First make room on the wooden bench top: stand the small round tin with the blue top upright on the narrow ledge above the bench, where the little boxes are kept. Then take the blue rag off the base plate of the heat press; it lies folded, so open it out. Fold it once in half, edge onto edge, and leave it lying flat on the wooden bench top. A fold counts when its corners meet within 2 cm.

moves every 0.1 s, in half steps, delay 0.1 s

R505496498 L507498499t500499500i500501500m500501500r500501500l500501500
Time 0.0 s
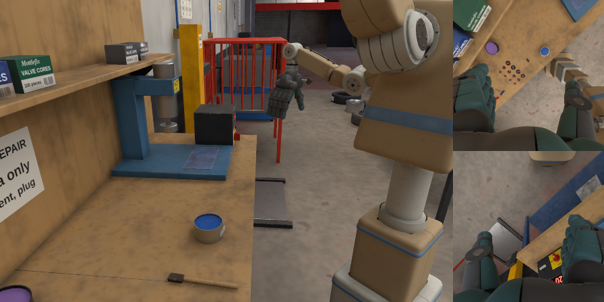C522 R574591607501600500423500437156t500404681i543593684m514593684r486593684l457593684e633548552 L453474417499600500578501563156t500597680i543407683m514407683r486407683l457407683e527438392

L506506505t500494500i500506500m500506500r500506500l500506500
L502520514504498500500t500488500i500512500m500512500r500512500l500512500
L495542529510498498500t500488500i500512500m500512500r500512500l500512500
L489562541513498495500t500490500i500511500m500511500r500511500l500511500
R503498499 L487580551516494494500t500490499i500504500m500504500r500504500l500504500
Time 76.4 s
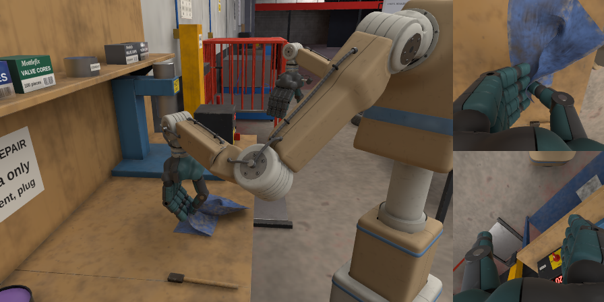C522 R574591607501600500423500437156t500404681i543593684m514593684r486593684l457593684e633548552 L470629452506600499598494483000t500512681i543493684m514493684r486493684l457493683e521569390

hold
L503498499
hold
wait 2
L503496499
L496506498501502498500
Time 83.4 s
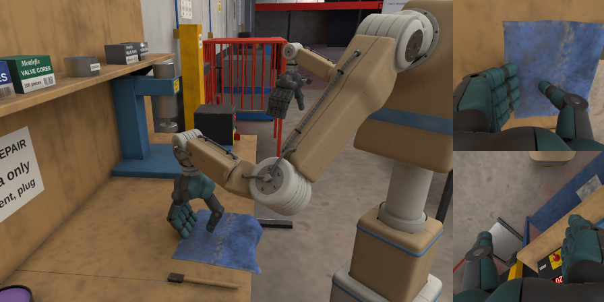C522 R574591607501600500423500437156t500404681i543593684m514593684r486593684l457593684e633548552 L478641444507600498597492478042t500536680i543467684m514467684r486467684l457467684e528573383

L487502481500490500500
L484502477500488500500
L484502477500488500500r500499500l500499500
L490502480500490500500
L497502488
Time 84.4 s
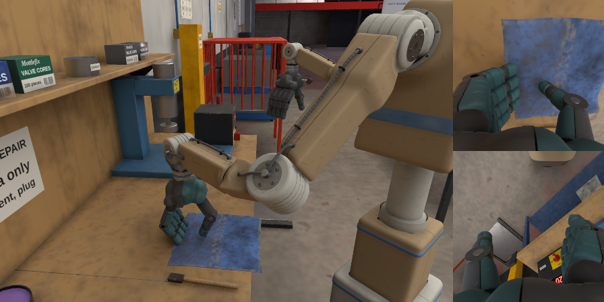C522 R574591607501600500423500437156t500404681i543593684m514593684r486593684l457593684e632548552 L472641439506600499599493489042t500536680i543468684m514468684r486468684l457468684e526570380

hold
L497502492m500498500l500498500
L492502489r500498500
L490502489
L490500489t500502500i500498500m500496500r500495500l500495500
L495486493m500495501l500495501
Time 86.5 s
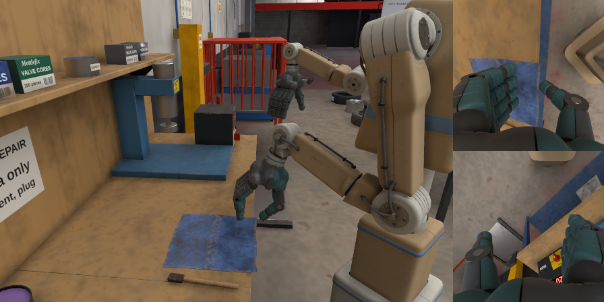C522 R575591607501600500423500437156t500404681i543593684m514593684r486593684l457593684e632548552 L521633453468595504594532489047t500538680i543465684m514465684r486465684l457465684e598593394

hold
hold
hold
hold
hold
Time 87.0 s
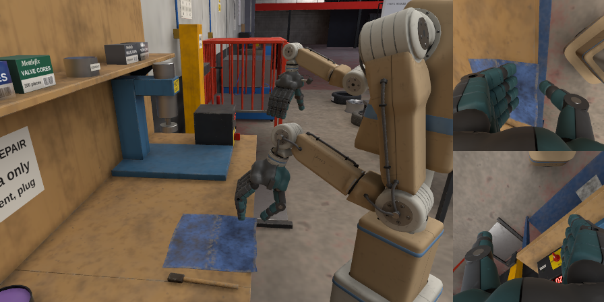C522 R574591607501600500423500437156t500404681i543593684m514593684r486593684l457593684e632548552 L521633453468595504594532489047t500538680i543465684m514465684r486465684l457465684e601592397

L501498498
hold
hold
L501510498
L498524499
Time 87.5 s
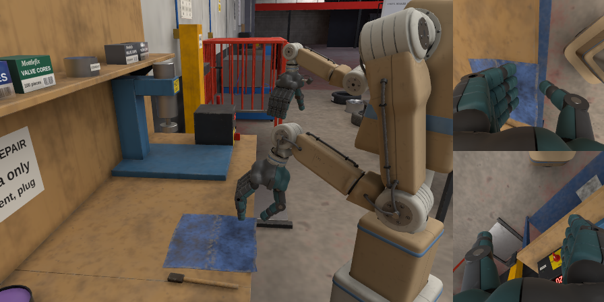C522 R575591607501600500423500437156t500404681i543593684m514593684r486593684l457593684e632548552 L521633453468595504594532489047t500538680i543465684m514465684r486465684l457465684e601593396

L498534499
L500536500
L503534499
L504528497t500498500i500503500m500503500r500503500l500503500
L501514498t500495499i500502499m500502499r500502499l500502499
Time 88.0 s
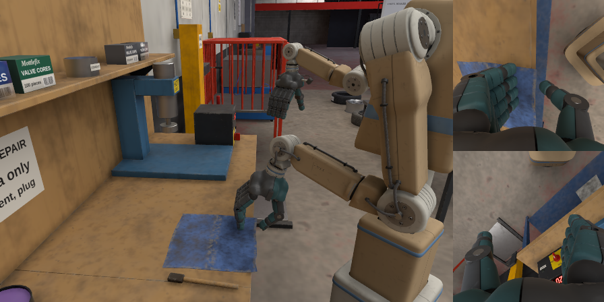C522 R575591607501600500423500437156t500404681i543593684m514593684r486593684l457593684e632548552 L521644454468595503594532489046t500538680i543465684m514465684r486465684l457465684e602592395

L496500498501500503500t500498500i500502500m500502500r500502500l500502500
L496496498t500496500i500502500m500502500r500502500l500502500
L496496498t500490497i500505499m500505499r500505499l500505499
L496494500500500496500t500496500i500504500m500504500r500504500l500504500
L496492500498500490500t500497500i500501500m500501500r500501500l500501500
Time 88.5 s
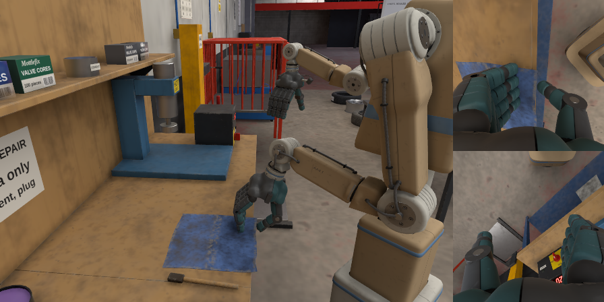C522 R575591607501600500423500437156t500404681i543593684m514593684r486593684l457593684e632548552 L520644454468595504594533489036t500531679i543469683m514469683r486469683l457469683e601592394

L494492499499500484500t500490497i500504499m500504499r500504499l500504499
L492492498498500477500t500497501i500504500m500504500r500504500l500504500
L492490498499500475500t500498501
L492490498498500477500t500499502i500503501m500503501r500503501l500503501
L494492499499500479500t500497501i500503501m500503501r500503501l500503501
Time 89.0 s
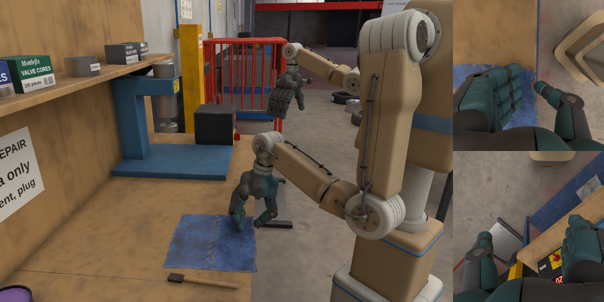C522 R574591607501600500423500437156t500404681i543593684m514593684r486593684l457593684e632548552 L518642454487599501599513489027t500527680i543474683m514474683r486474683l457474683e577593389

L496492500498500481500i500504500m500504500r500504500l500504500
L496494500497500483500t500495500i500505500m500505500r500505500l500505500
L494496499499500484500t500495500i500505500m500505500r500505500l500505500
L494496499501500489500t500495500i500505500m500505500r500505500l500505500
L496498498500500496500t500495500i500505500m500505500r500505500l500505500
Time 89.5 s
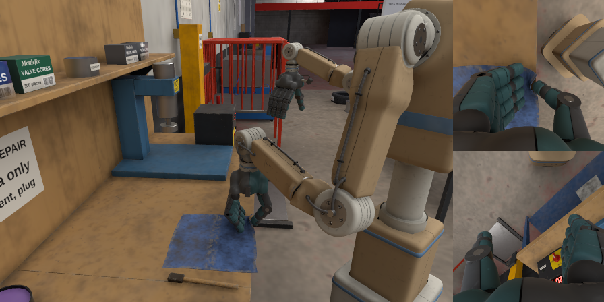C522 R574591607501600500423500437156t500404681i543593684m514593684r486593684l457593684e632548552 L516641454501600500599499489016t500522680i543480683m514480683r486480683l457480683e564591388

L498498499t500495500i500505500m500505500r500505500l500505500
L498498499t500495499i500502500m500501500r500502500l500502500
L497498501t500486494i500506498m500506498r500506498l500506498
L497498501t500477489i500510496m500510496r500510496l500510496
Lt500477488i500510496m500510496r500510496l500510496
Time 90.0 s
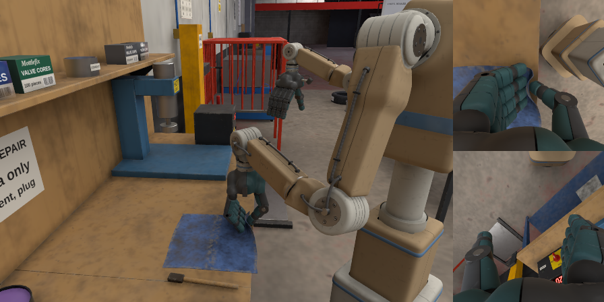C522 R574591607501600500423500437156t500404681i543593684m514593684r486593684l457593684e632548552 L514641454502600500599498489000t500511677i543488682m514488682r486488682l457488682e560590387

Lt500482491
hold
L503496499500500500500
hold
Lr500508497
hold
Lm500508497
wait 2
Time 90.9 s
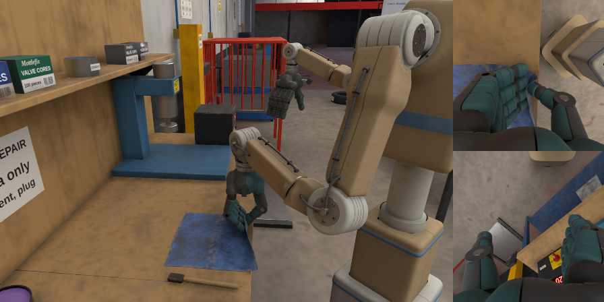C522 R574591607501600500423500437156t500404681i543593684m514593684r486593684l457593684e632548552 L514641454502600500599498489000t500509677i543488682m514488682r486488682l457488682e560590388

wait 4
L503482499503500504500
L503466499506500505500
L498448499509500509500
L494438499510500511500
L482436500507500512500
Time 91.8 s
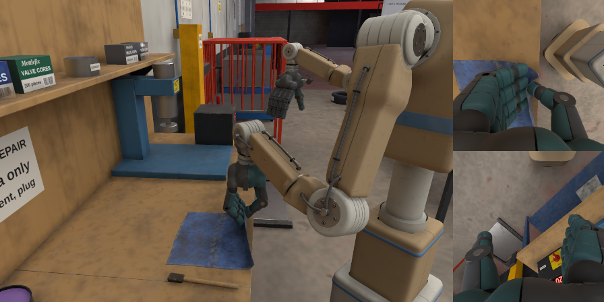C522 R574591607501600500423500437156t500404681i543593684m514593684r486593684l457593684e632548552 L514633454496600505599504489000t500509677i543488682m514488682r486488682l457488682e559589384

L471442501505500513500
L455450505500498513500
L448460506497498510500
L444468506496500509500
L444476506494500508500
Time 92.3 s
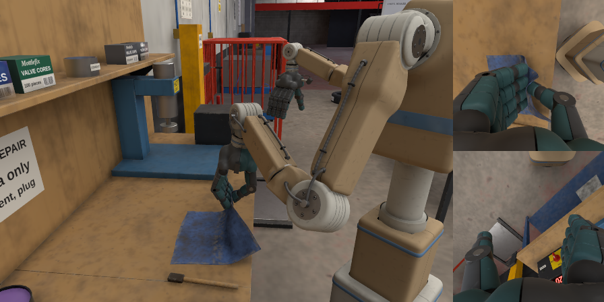C522 R574591607501600500423500437156t500404681i543593684m514593684r486593684l457593684e632548552 L502620456485599507598515490000t500509677i543488682m514488682r486488682l457488682e547584381

L454482504492500507500
L468486502
L487490500496500503500
L498494499
L503496499501500503500
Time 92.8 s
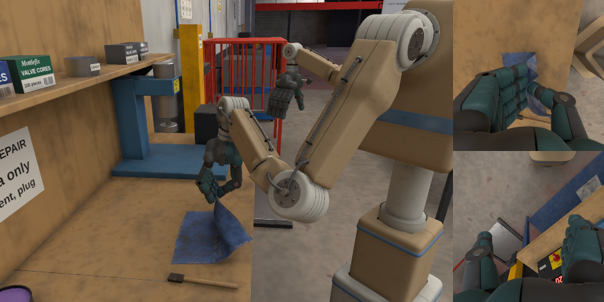C522 R574591607501600500423500437156t500404681i543593684m514593684r486593684l457593684e632548552 L492617457482598502598518489000t500509677i543488682m514488682r486488682l457488682e538581385

hold
hold
hold
hold
hold
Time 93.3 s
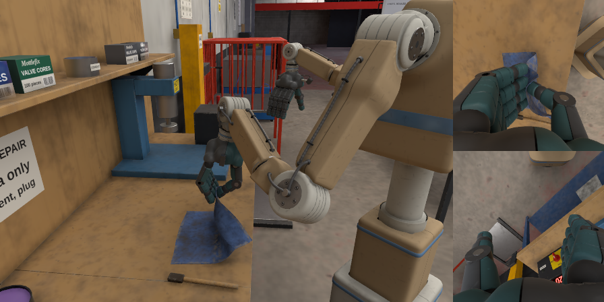C522 R574591607501600500423500437156t500404681i543593684m514593684r486593684l457593684e632548552 L492617457481598502598519489000t500509677i543488682m514488682r486488682l457488682e539581385

hold
hold
hold
hold
hold
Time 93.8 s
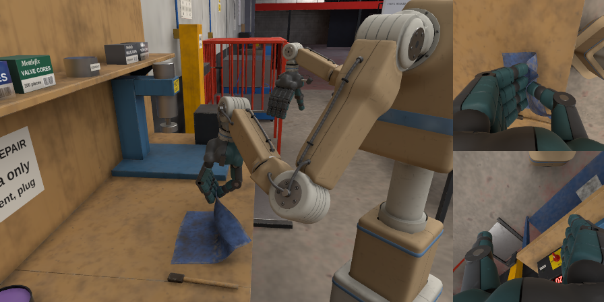C522 R574591607501600500423500437156t500404681i543593684m514593684r486593684l457593684e632548552 L492617457481598502598519489000t500509677i543488682m514488682r486488682l457488682e539581385

hold
L488500507500498496500
L470506517498494490500
L451512523499492484500
L441518525500492482500
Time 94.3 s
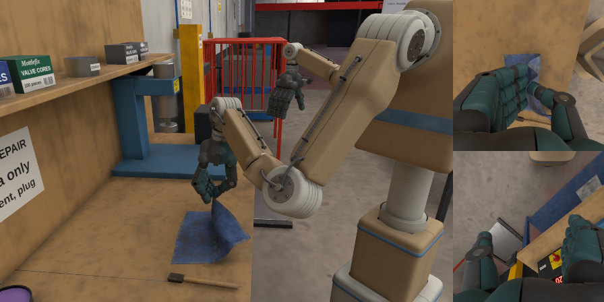C522 R574591607501600500423500437156t500404681i543593684m514593684r486593684l457593684e632548552 L487619459486599501599514492000t500509677i543488682m514488682r486488682l457488682e535580388

L438526519499494479500
L444532511500496482500
L456530503500498487500i500508497
L471524500501500489500l500508497
L487510498
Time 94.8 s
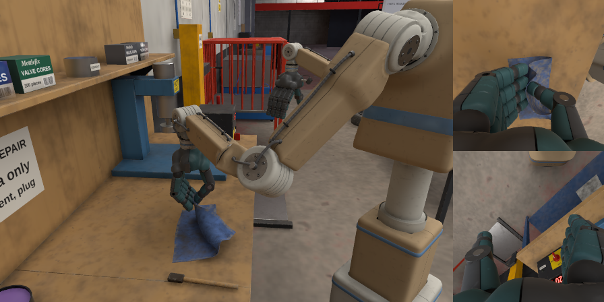C522 R574591607501600500423500437156t500404681i543593684m514593684r486593684l457593684e632548552 L472628463505600499600495496000t500509676i543488682m514488682r486488682l457488682e523573399

hold
L503496499
L503496499
hold
hold
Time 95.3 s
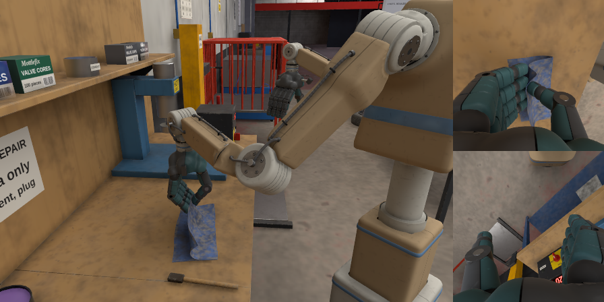C522 R574591607501600500423500437156t500404681i543593684m514593684r486593684l457593684e633548552 L471629463505600500600495496000t500509676i543488682m514488682r486488682l457488682e522572400

hold
hold
hold
hold
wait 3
L494506504499496497500
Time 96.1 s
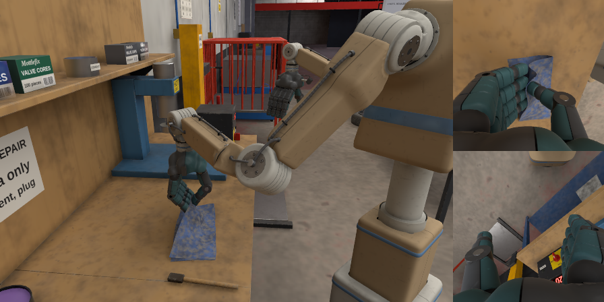C522 R574591607501600500423500437156t500404681i543593684m514593684r486593684l457593684e632548552 L471629463505600500600495496000t500509676i543488682m514488682r486488682l457488682e522572400

L484518510500492496500
L478528514501492494500
L478530514499492493500
L482528509501494494500
L490522502501498494500
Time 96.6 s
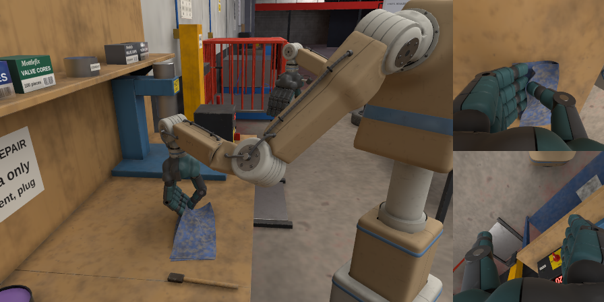C522 R574591607501600500423500437156t500404681i543593684m514593684r486593684l457593684e632548552 L466635466511599500599489502000t500509676i543488682m514488682r486488682l457488682e519570408

L498512499
hold
hold
hold
hold
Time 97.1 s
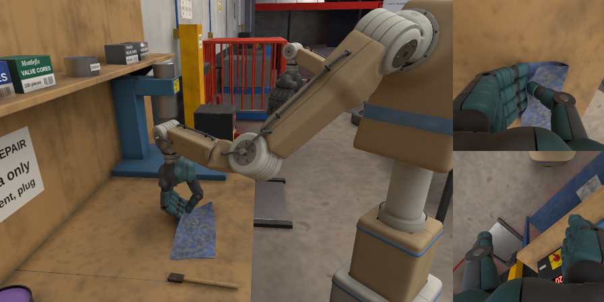C522 R574591607501600500423500437156t500404681i543593684m514593684r486593684l457593684e633548552 L465639466514599500599486502000t500509676i543488682m514488682r486488682l457488682e518569411

hold
L499496497
L495496497t500490495i500505498m500505498r500505498l500505498
L492496498t500504501i500497500m500497500r500497500l500497500
L491496500t500510503i500495501m500495501r500495501l500495501
L491496500t500517504i500490501m500489501r500489501l500490501
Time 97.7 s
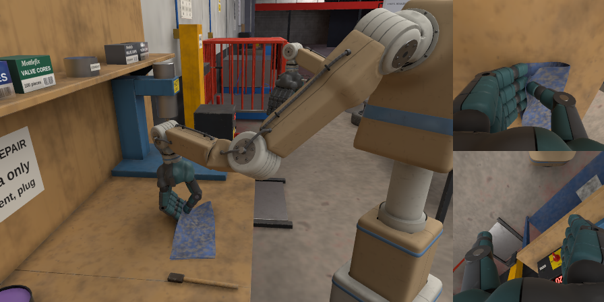C522 R574591607501600500423500437156t500404681i543593684m514593684r486593684l457593684e633548552 L463639466514599500599486502000t500510677i543487682m514487682r486487682l457487682e517568412

L492496498t500512503i500496501m500495501r500495501l500496501
L493496497t500512502i500493501m500492501r500492501l500493501
L492496498t500505501i500497500m500497500r500497500l500497500
L492496498t500509500i500492500m500492500r500492500l500492500
L492496498t500503500i500498500m500498500r500498500l500498500
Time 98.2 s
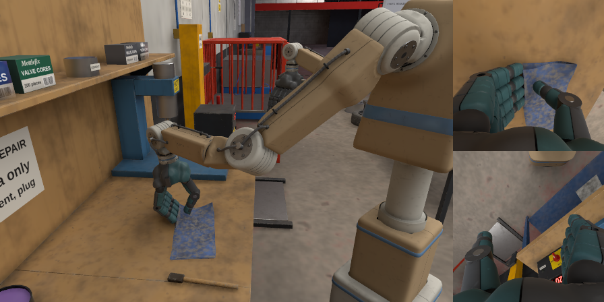C522 R574591607501600500423500437156t500404681i543593684m514593684r486593684l457593684e633548552 L459640466514599500599486502022t500525680i543477683m514477683r486477683l457477683e515566414

L492496498t500508500i500494500m500494500r500494500l500494500
L492494498t500503500i500498500m500498500r500498500l500498500
L494480499t500508500i500492500m500492500r500492500l500492500
L496464500t500512500i500489500m500489500r500489500l500489500
L493442505500500504500t500517500i500484500m500484500r500484500l500484500
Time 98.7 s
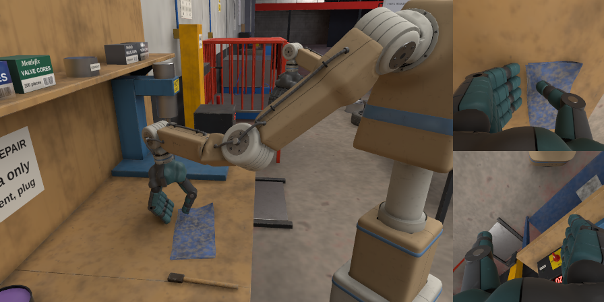C522 R574591607501600500423500437156t500404681i543593684m514593684r486593684l457593684e633548552 L457639466514599500599486502034t500531680i543471683m514471683r486471683l457471683e514564416

L491428514500504509500t500518500i500484500m500484500r500484500l500484500
L491422529501508516500t500513500
L493422543502512523500
L496428549500514527500
L497434547500512524500
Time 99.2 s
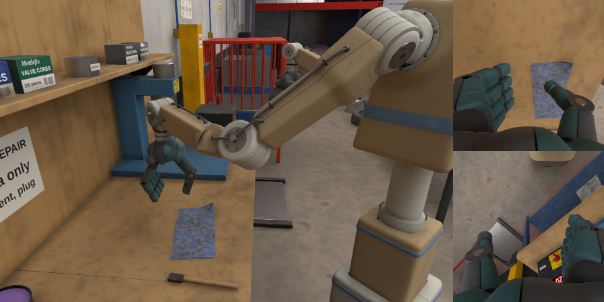C522 R574591607501600500423500437156t500404681i543593684m514593684r486593684l457593684e633548552 L453621472502600501600498497071t500549680i543452684m514452684r486452684l457452684e512563414

L499450535500508518500
L500466522501506512500
L502482510501504507500
hold
hold
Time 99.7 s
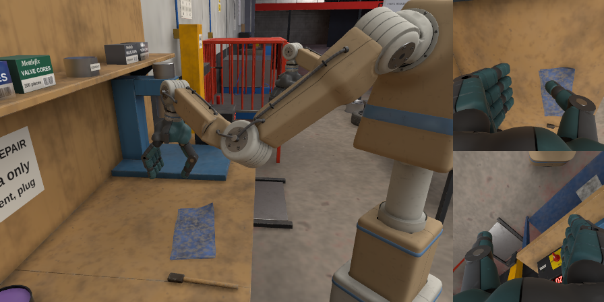C522 R574591607501600500423500437156t500404681i543593684m514593684r486593684l457593684e633548552 L452610481486599502598514489074t500551680i543452684m514452684r486452684l457452684e514564418

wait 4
L504494500
hold
hold
hold
L519502493499498497500
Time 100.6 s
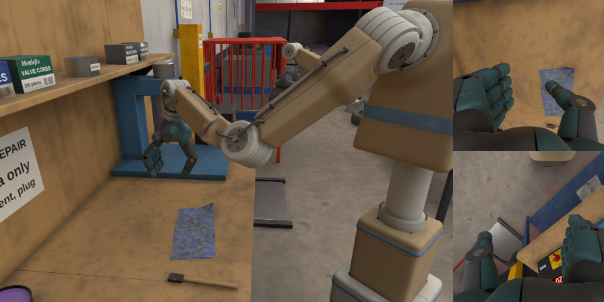C522 R574591607501600500423500437156t500404681i543593684m514593684r486593684l457593684e633548552 L452610481486599502598514489074t500551680i543452684m514452684r486452684l457452684e514564418

L535510488500498496500
L556520480501496494500
L574528475500494491500
L584532473498492490500
L588534473499492488500
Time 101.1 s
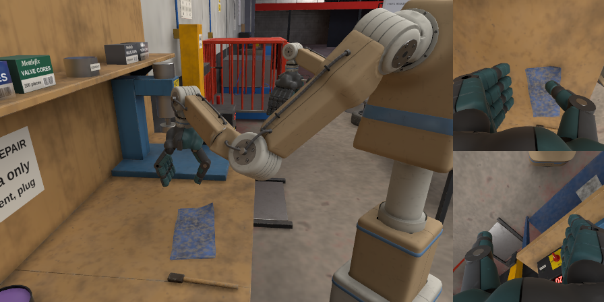C522 R574591607501600500423500437156t500404681i543593684m514593684r486593684l457593684e633548552 L465615477491600501599509493074t500551680i543452684m514452684r486452684l457452684e518569412

L588536473499492488500
L589536472499492488500
L587536471499492488500
L582534473500492487500
L562536481
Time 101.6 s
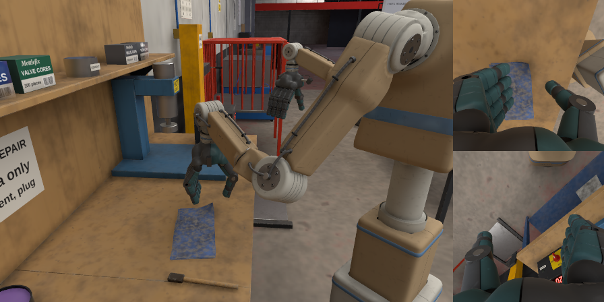C522 R574591607501600500423500437156t500404681i543593684m514593684r486593684l457593684e632548552 L489626469501600500600499501074t500551680i543452684m514452684r486452684l457452684e531580402

L538538489500498496500
L520536496500498496500
L510532498
L509524500500500500500
L512520499
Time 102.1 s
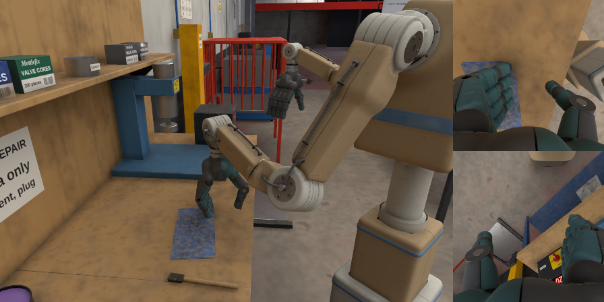C522 R574591607501600500423500437156t500404681i543593684m514593684r486593684l457593684e632548552 L496636467505600500600495503074t500551680i543452684m514452684r486452684l457452684e540584400

L512518499
L512516499
L509508500
L504498500
L503480499
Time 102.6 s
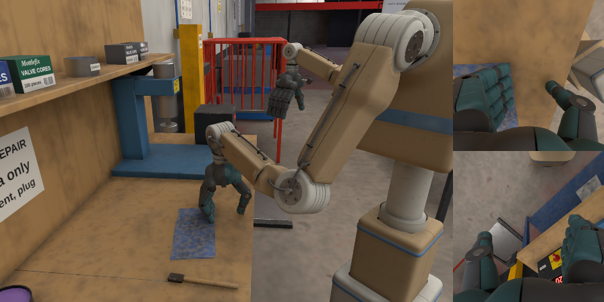C522 R574591607501600500423500437156t500404681i543593684m514593684r486593684l457593684e632548552 L498641467504600500600496503074t500551680i543452684m514452684r486452684l457452684e544586400

L500462500t500503500i500497500m500497500r500497500l500497500
L488444506501500503500t500509500i500492500m500492500r500492500l500492500
L474434512502500505500t500513500i500488500m500488500r500488500l500488500
L456430519503500508500i500490500m500490500r500490500l500490500
L441428525504500511500
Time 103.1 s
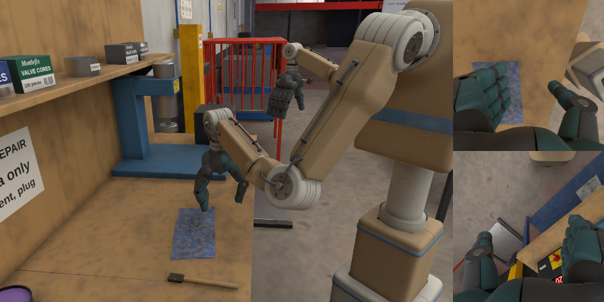C522 R574591607501600500423500437156t500404681i543593684m514593684r486593684l457593684e632548552 L492627469500600502600500503093t500560680i543441684m514441684r486441684l457441684e535582401

L433426528505500513500
L433426528505500513500
L436428527504498515500
L441432525505498513500
L456446519504500511500
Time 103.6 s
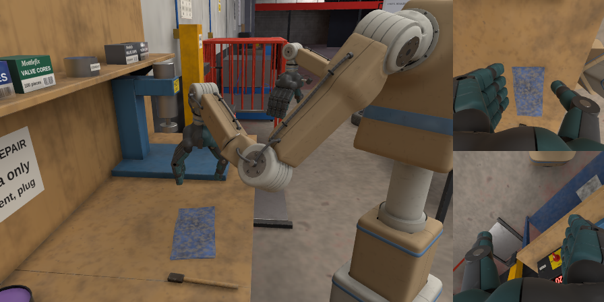C522 R574591607501600500423500437156t500404681i543593684m514593684r486593684l457593684e632548552 L475610477490599505599510504099t500564680i543439684m514439684r486439684l457439684e523574406

L470462512
L486480507500500504500
hold
hold
hold
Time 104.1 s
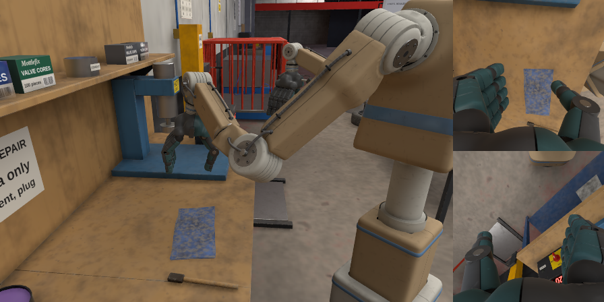C522 R574591607501600500423500437156t500404681i543593684m514593684r486593684l457593684e633548552 L468603479485599506599514504099t500564680i543439684m514439684r486439684l457439684e518569409

hold
hold
hold
hold
hold
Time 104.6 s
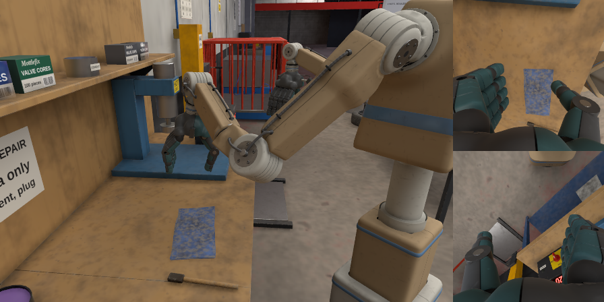C522 R574591607501600500423500437156t500404681i543593684m514593684r486593684l457593684e632548552 L469603479485599506599515504099t500564680i543439684m514439684r486439684l457439684e518569409

hold
hold
hold
hold
hold
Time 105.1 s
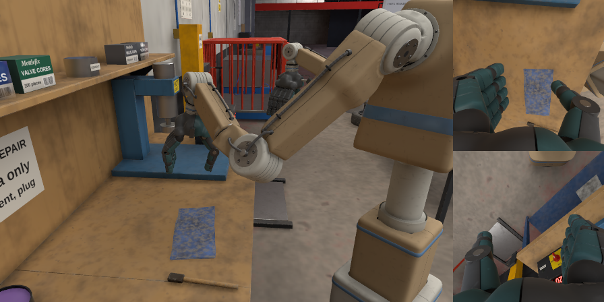C522 R574591607501600500423500437156t500404681i543593684m514593684r486593684l457593684e632548552 L469603479485599506599515504099t500564680i543439684m514439684r486439684l457439684e518569409

done
